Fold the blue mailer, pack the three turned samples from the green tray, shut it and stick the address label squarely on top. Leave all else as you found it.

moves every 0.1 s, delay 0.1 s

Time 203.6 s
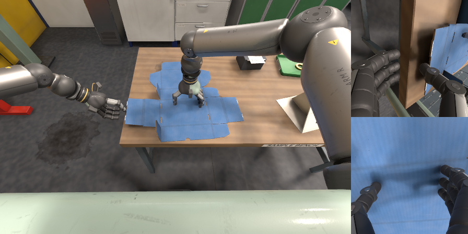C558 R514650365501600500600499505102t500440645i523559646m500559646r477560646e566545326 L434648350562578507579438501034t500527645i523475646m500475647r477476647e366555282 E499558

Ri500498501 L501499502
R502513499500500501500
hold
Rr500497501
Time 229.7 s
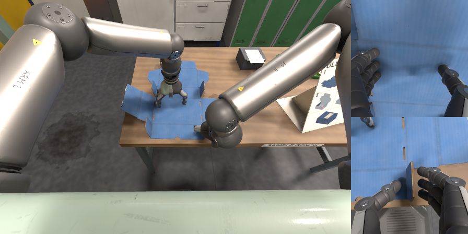C558 R532641326500585553600500500028t500476645i523522647m500522647r477522646e579537322 L493649365500600501600500499102t500560645i523442646m500441646r477440646e442543324 E499558

R500497501t500501500i500498500m500498500r500499500e498491499 L498515498
Rt500504500i500495500m500494500r500496500e498493499
Ri500495500
Rt500504501i500495500m500494500r500496501
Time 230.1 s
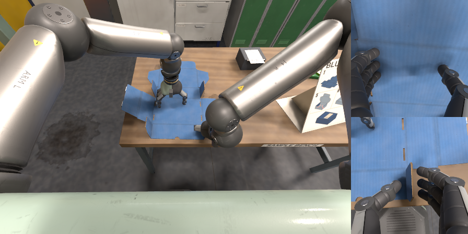C558 R532641326500585553600500500025t500477645i523520647m500520647r477521646e578535322 L493650365500600501600500499102t500560645i523442646m500441646r477440646e442544324 E499558

Rt500504501i500495500m500494500r500496501
Rt500505500i500495500m500494500r500495500
Rt500506500i500495500m500494500r500494500
Rt500506500i500495500m500494500r500494500
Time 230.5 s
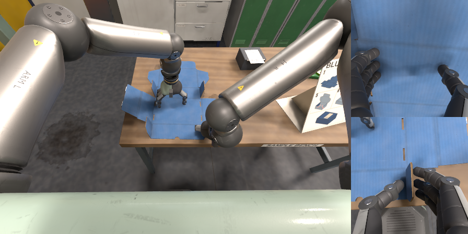C558 R532641326500585553600500500013t500482645i523514647m500513647r477516647e578535322 L493650365500600501600500499102t500560645i523442646m500441646r477440646e442544324 E499558

Rt500505500i500495500m500494500r500494500
Rt500506500i500494500m500494500r500494500
Rt500506500i500494500r500494500
Rt500504499i500498499m500497499r500498499
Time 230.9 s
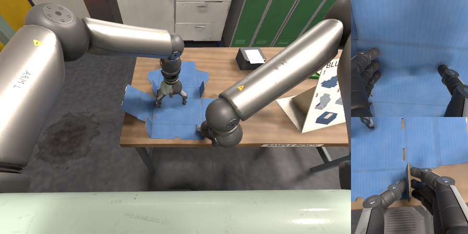C558 R532641326500585553600500500001t500488645i523509647m500507647r477509647e578535322 L493650365500600501600500499102t500560645i523442646m500441646r477440646e442544324 E499558

Rt500512494i500494497m500493496r500495497
Rt500520489i500489494m500488494r500492495
R500500502499500500500t500522487i500488494m500487493r500491495
R500498508493500500500t500522488i500487494m500486494r500491497
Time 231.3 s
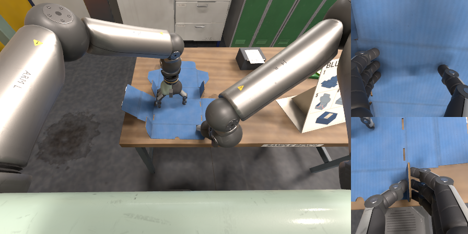C558 R532641326500585553600500499000t500490645i523508647m500505647r477504645e579535322 L493650365500600501600500499102t500560645i523442646m500441646r477440646e442544324 E499558

R498496515486500499500r500492497 L498516498
R498497521480500500500
R498499525477499501500i500487494m500486493
R499502528477499501500
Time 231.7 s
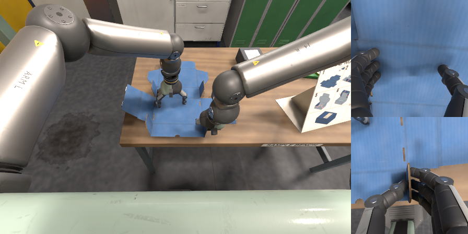C558 R532639332501595532600499499000t500491644i523507646m500505647r477504645e591533318 L493650366500600502600500500102t500560645i523442646m500441646r477440646e442544325 E499558

R499506528477500500500
R499511527477500500500
R500514525477500501500m500486494r500490496
R500514520479500501500
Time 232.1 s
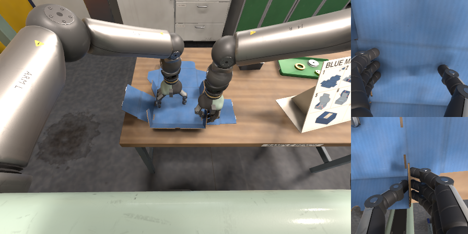C558 R531640341500600498600500499000t500492644i523507646m500506647r477505646e592534318 L493650366500600501600500500102t500560645i523442646m500441646r477440646e442544325 E499558

R500516517480499500500
R500517515483499500500
R500517513487500500500
R500511507493500500500
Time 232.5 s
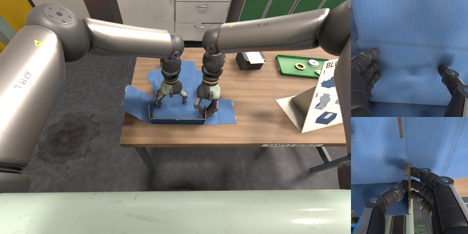C558 R532644347499595470600500499000t500492644i523508647m500506647r477505645e580539323 L494650366500600501600500500102t500560645i523442646m500441646r477440646e442544324 E499558

R500503502t500515493i500489496m500489496r500493497
Rt500505498i500496499m500496499r500497499
R500502501t500499500i500501500m500500499r500500499
Rm500500499r500501500
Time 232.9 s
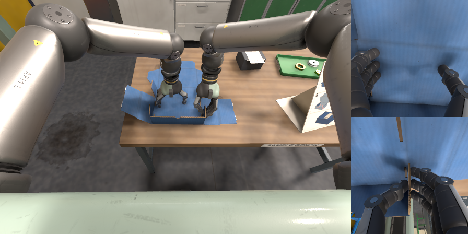C558 R531644348499594466600500499000t500491644i523509648m500507647r477505646e575541324 L493650365500600501600500500102t500560645i523442646m500441646r477440646e442544324 E499558

Rm500501500
Rt500500499i500501500m500501500r500501500
Rt500498500i500503500m500503500r500503500
Rt500492500i500507500m500509500r500509500
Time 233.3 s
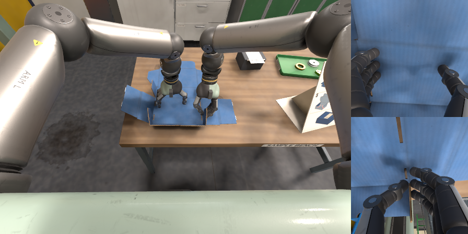C558 R531645348500594466600500500001t500489644i523510648m500509647r477507646e576541324 L493650365500600501600500500102t500560645i523442646m500441646r477440646e442544324 E499558

Rt500488500i500509499m500511499r500512500
Rt500488500i500510499m500511499r500512500
Rt500492501m500507500r500508501
Rt500496501
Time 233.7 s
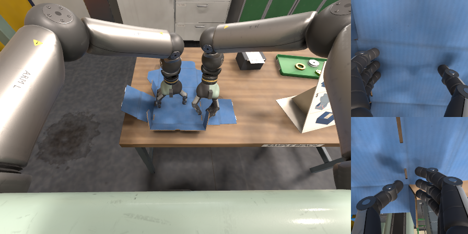C558 R531645348499594466600500499023t500479644i523520647m500520646r477519646e576541324 L493650365500600501600500500102t500560645i523442646m500441646r477440646e442544324 E499558

R500499502501500500500
R501491508507500502500r500501500
R502481514514501505500t500498500i500501500m500502500r500502500
R508478518517501509500t500497500i500503500m500503500r500503500
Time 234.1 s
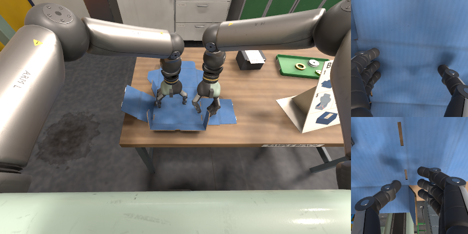C558 R532642350497596473600503499028t500476645i523522647m500522647r477522647e579539323 L494650365500600501600500500102t500560645i523442646m500441646r477440646e442544324 E499558

R515481519517499513500
R522488518513497518500e556498472
R529494516509495521500
R537501511506495521500
